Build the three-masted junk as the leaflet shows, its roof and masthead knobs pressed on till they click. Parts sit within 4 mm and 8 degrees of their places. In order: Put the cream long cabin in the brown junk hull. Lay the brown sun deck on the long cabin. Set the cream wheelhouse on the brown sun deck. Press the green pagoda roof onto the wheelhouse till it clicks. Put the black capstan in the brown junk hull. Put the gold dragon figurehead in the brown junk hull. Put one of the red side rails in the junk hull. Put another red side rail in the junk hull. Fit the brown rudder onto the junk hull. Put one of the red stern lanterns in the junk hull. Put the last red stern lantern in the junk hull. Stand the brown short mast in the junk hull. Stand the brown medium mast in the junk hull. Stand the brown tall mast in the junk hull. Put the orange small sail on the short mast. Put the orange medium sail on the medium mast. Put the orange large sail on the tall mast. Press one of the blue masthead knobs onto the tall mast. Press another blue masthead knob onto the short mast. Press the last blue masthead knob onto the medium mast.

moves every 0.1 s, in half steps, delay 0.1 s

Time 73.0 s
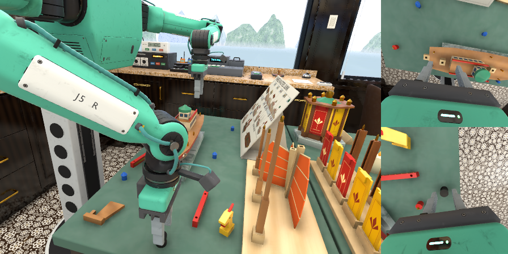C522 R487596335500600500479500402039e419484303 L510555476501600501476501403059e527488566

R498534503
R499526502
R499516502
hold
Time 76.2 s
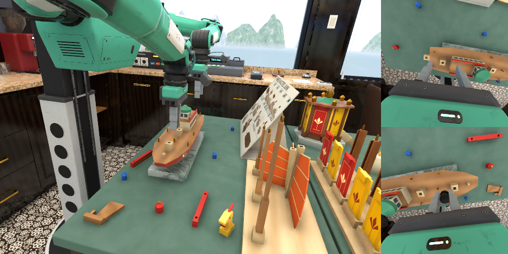C522 R489566409499600499478499402022e467482324 L511555476501600500476501403059e527488566

R499528513
R498524503
R498516499
R498508499
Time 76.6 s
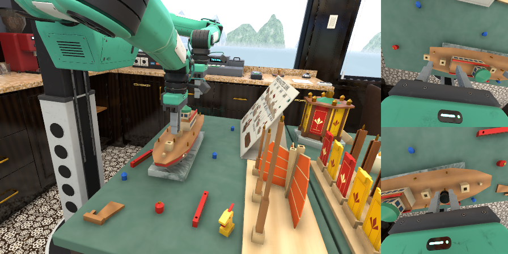C522 R489572414500600500477500403022e471487328 L510555476501600500476501403059e527488566

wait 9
R498500499
hold
hold
R497498501
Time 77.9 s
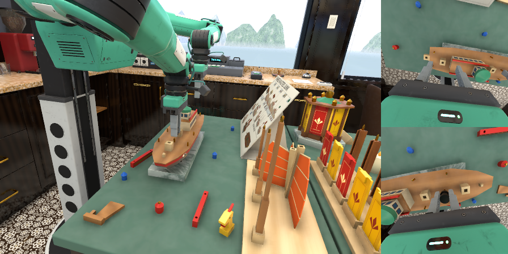C522 R489574413500600500477500403022e471488328 L510555476501600500476501403059e527488566

hold
R497502501
R498508499502500501500
R498512499
R497514501
R497514501
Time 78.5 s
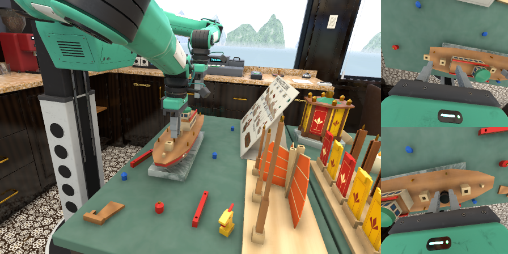C522 R489575413499600501477500403022e470489327 L510555476501600500476501403059e527488566

R497514501
R498516499
R498516499
R498514499
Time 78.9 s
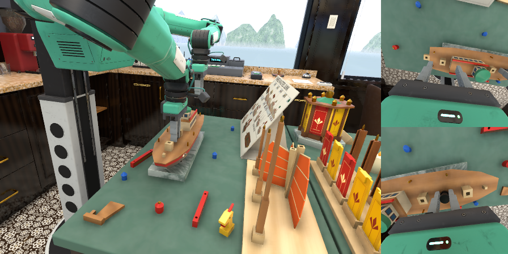C522 R489579413499600501477500403022e471491328 L510555476501600500476501403059e527488566

R498510499
hold
hold
hold
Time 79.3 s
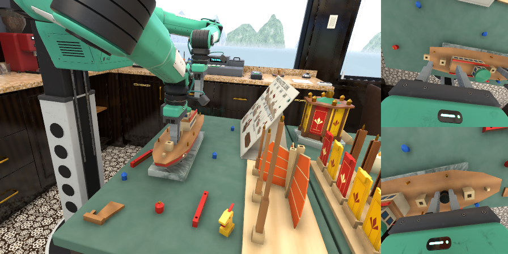C522 R489581413499600501477500403022e471493328 L510555476501600500476501403059e527488566

hold
hold
R498500499
R498498499500500500513
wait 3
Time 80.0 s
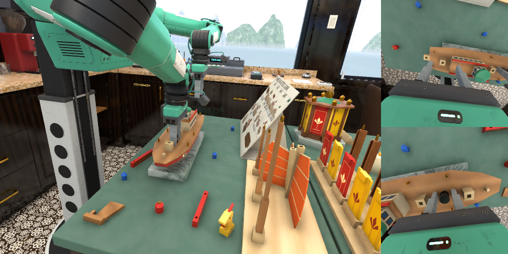C522 R489581413499600501477500403035e470493328 L511555476501600500476501403059e527488566

hold
hold
R499486502e503488499
R497474501e503480499
R499458497500498500500e499470494
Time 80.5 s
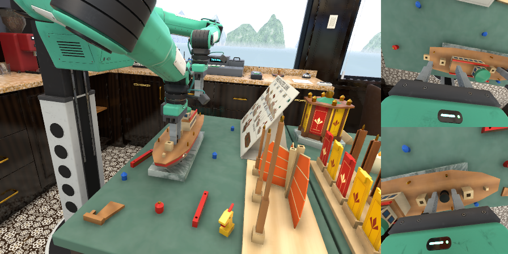C522 R489579413499600501477500403035e471492328 L510555476501600500476501403059e527488566

R504446490499494497506
R512446470499486494500
R522456446498478492500
R536468419499468490500
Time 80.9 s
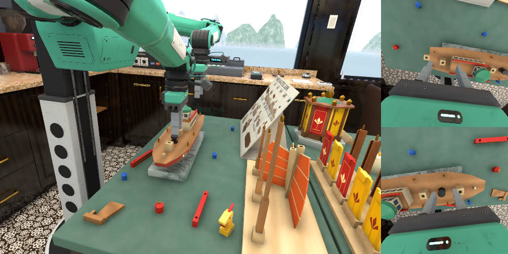C522 R491568409502600500484500401041e468484325 L511555476501600500476501403059e527488566

R545478401500458486500
R551486392502452482500e406474446
R552494391503448480500e406478453
R552500394503444480500
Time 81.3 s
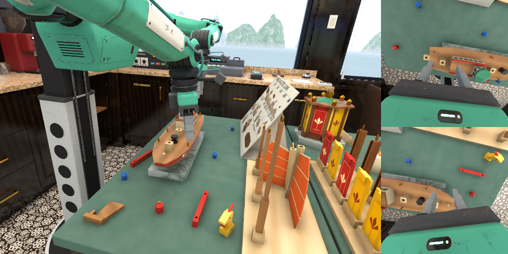C522 R502564387513599504516502401041e451477313 L510555476501600500476501403059e527489566

R552506394505444480500
R551512395507444481500
R548518396509446482500
R544526403510450485500
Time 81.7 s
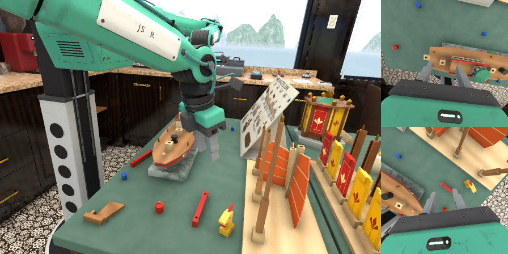C522 R513567364523596516555501416041e432477306 L510555476501600500476501403059e527488566

R542534411508456486500
R536540428507464488500
R525544449507472493500e520522505
R512540472503482495500
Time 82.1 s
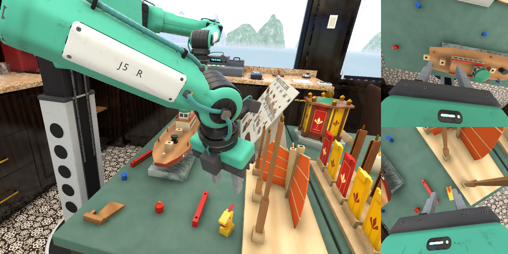C522 R521575346524592530577501436041e428482305 L510555475501600501476501403059e527488566

R505532489502490497500
R498522499
R499516502
R498508503498500499500
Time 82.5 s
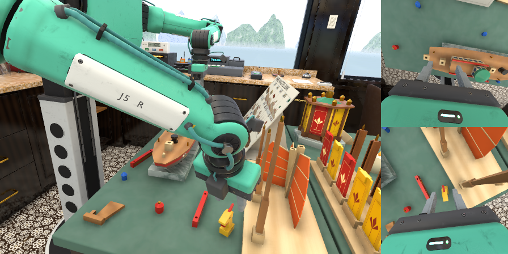C522 R522582343523591534581501441041e430485306 L510555476501600500476501403059e527489566

hold
hold
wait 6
R500504504
R500514507
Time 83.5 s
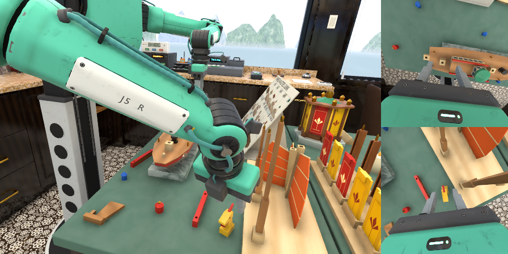C522 R522583343524591533581500441041e431486306 L510555476501600501476501403059e527489566

R500530507
R500542504
R498542503
R498534503
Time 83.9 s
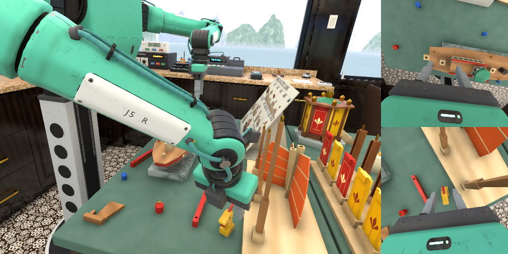C522 R523589344524591533581500441041e433489307 L510555476501600501476501403059e527489566

R499522502
R499512502500502500500
R499504502
hold
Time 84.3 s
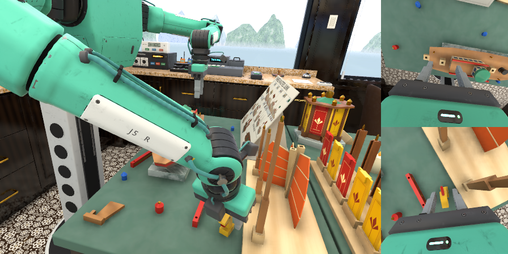C522 R523595344524591533581500441041e435492307 L510555476501600501476501403059e527489566

hold
R499496502500500500460
hold
hold
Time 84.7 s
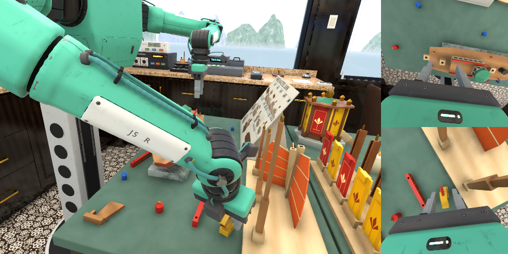C522 R523595344524591533581501441029e435492308 L510555476501600501476501403059e527489566

hold
hold
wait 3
R498488503e504490500
R496476502
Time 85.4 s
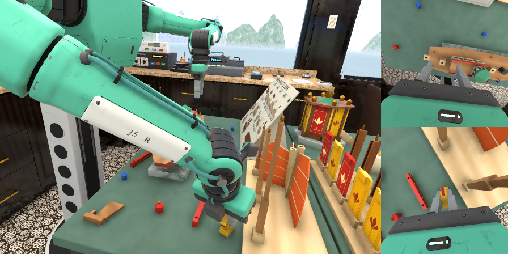C522 R523595344524591533581501441015e435492308 L510555476501600501476501403059e527489566

R494454506498496499500
R487436513500492500500
R473422528500490500500
R455418545500486500500e461464487
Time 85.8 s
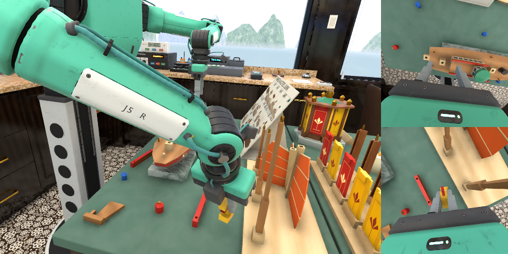C522 R521584346523591534583500444015e432487306 L510555476501600501476501403059e527489566

R441422560500482500500e460468489
R433432569500478500500e463474491
R427442575500476500500
R424450577502478501500
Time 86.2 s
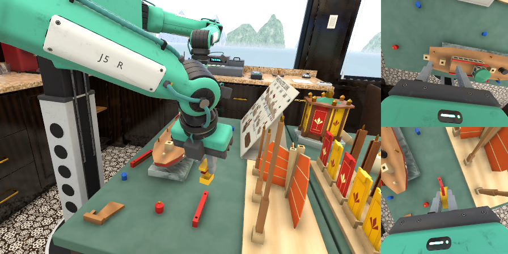C522 R509569359519591536590499456015e422480304 L510555476501600501476501403059e527488566

R421458581501478503500
R420468582501478503500
R426478577500482500500
R434490567500486500500e497498498
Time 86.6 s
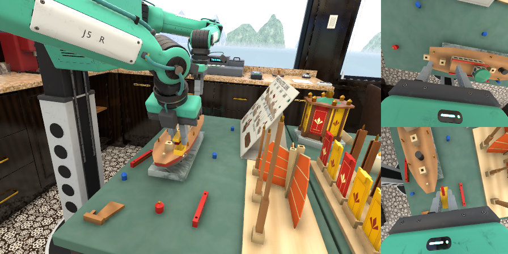C522 R492561376512591539595500470015e415479303 L510555476501600501476501403059e527489566

R450504554502488501500e510496499
R464516539502492501500
R479522522500496500500
R489524510500498500500
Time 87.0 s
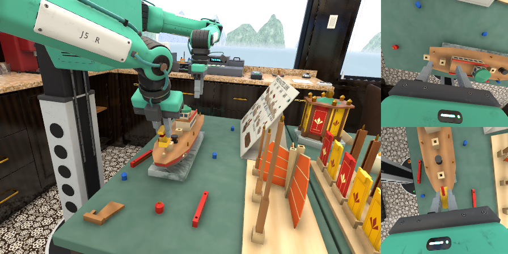C522 R483562386509591540597500477015e415479303 L510555476501600501476501403059e527488566

R496520502
R499514502
R499506502
hold
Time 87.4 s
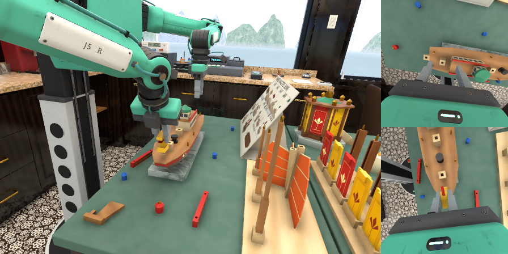C522 R482566386509591540597500478015e417480303 L510555476501600501476501403059e527488566

hold
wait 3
R500502504498500499500
R499506506
R499510506497500501500
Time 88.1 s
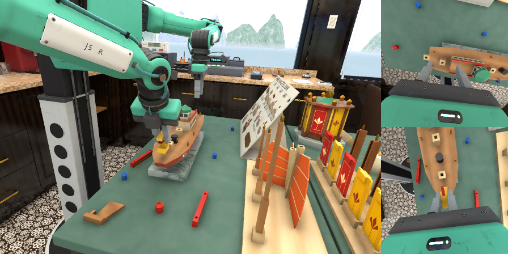C522 R482567387509591540597500478015e417481303 L510555476501600501476501403059e527488566

R499512506
R500512504498500499500
R499512502
R497512501
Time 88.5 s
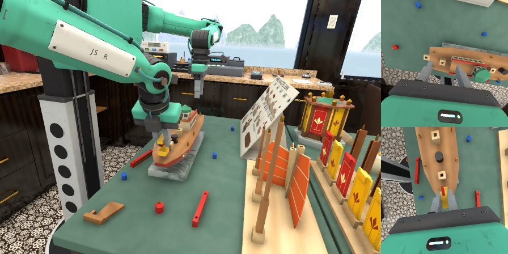C522 R482570387509592539597500478015e420482303 L510555476501600501476501403059e527488566

R497512501
R497512501
R497508501
R497504501
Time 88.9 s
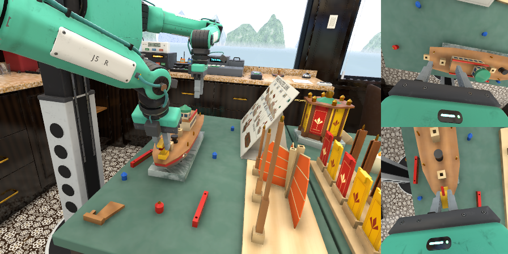C522 R482573387509592539597500478015e420483303 L510555476501600500476501403059e527488566

hold
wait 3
R500502500499500502512
hold
R499500502498500499500
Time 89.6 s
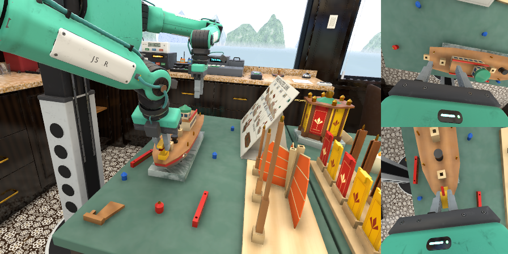C522 R482573387509592539597500478016e420483303 L510555476501600500476501403059e527489566

hold
R497498501
hold
hold
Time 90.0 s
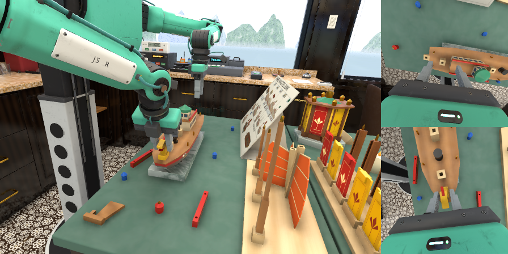C522 R482573387509592539597499478027e421483303 L510555476501600501476501403059e527488566

hold
R498486503
R498472503
R497452501
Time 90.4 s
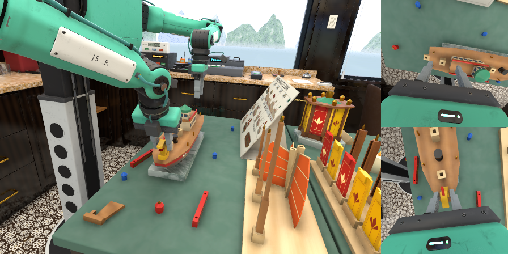C522 R482571387509592538597499478027e420483303 L510555476501600501476501403059e527488566

R500442500
R507452493497500501500
R521472482494500501500e510484499
R539498463489502503500e528488504
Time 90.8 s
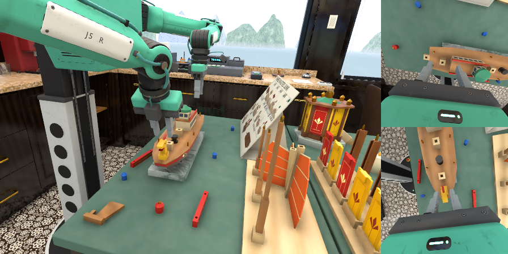C522 R484561386509592537597499477027e417480303 L510555476501600500476501403059e527488566

R556522448483504504500e547492508
R568546436477506507500
R572564430471506508500
R568578432469506509500
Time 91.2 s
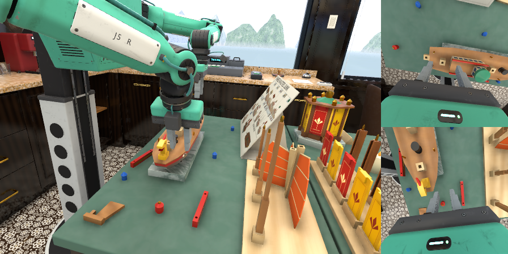C522 R496568374506597524597500475027e426478304 L510555476501600501476501403059e527488566

R560582438471506508500e588516529
R543580454475504506500
R526574469481504504500
R512558484487502501500
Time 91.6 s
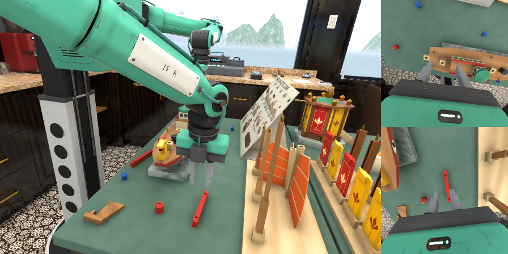C522 R508586362501600505596501471027e443481310 L511555476501600501476501403059e527489566

R504542493493502500500
R499528497
R497520501
R499508502
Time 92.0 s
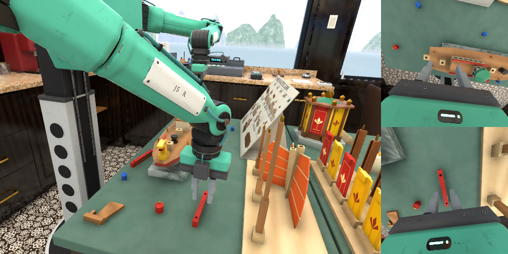C522 R509595360500600501595500470027e448486312 L510555476501600500476501403059e527488566

hold
hold
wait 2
R496508502
R496516502
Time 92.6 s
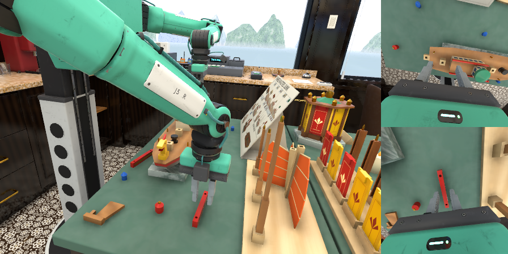C522 R509595360500600501595500470027e449487313 L510555476501600500476501403059e527489566

R498524503498498499500
R499528502e519514512
R499524502e517512511
R499514502e510508506
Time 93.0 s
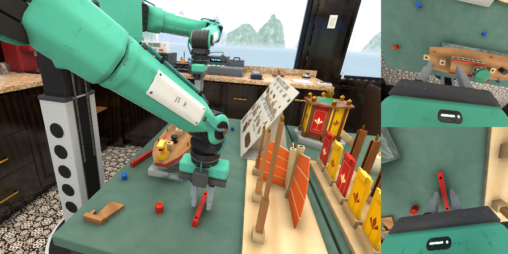C522 R509601360500600500596500471027e450489314 L510555476501600500476501403059e527488566

hold
R497500501
R497498501500500500473
hold
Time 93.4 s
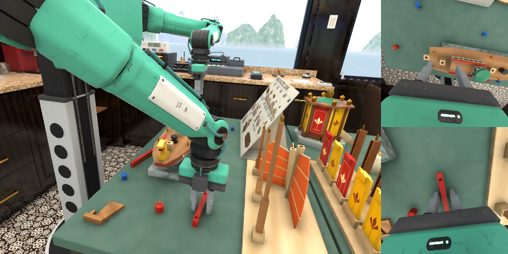C522 R509603361500600500596500471027e451490314 L510555476501600500476501403059e527489566

hold
hold
hold
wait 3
R499488502
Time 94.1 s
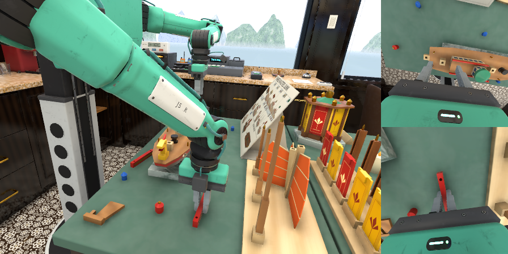C522 R509603360500600500596500471011e451490314 L510555476501600500476501403059e527489566

R499474502
R495452504
R493432507
R489412521e486460492
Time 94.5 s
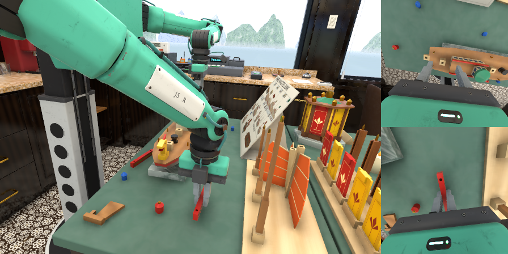C522 R509596361500600500596500471011e449488313 L510555476501600500476501403059e527489566

R482400536499498502500e491454492
R474402552499496502500e495456497
R464410565e498464499
R461416577500498500500e512468507
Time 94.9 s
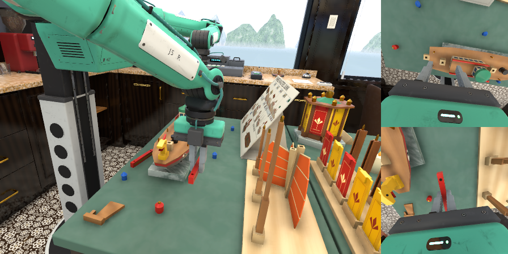C522 R505575369500600500596500472011e446479311 L510555476501600500476501403059e527489566

R456430586502496501500e521474511
R453440591501496503500
R451450597
R448464602500498500500
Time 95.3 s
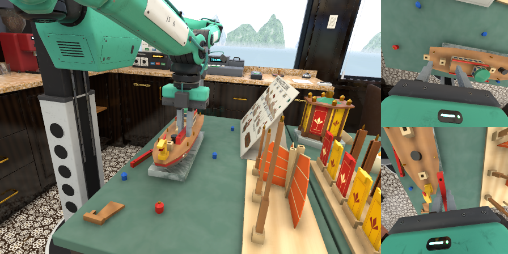C522 R496561388500600500597500474011e449472313 L510555476501600501476501403059e527488566

R447474604500496500500
R448490602e583500559
R449508600502498501500e586510566
R457528588502498501500
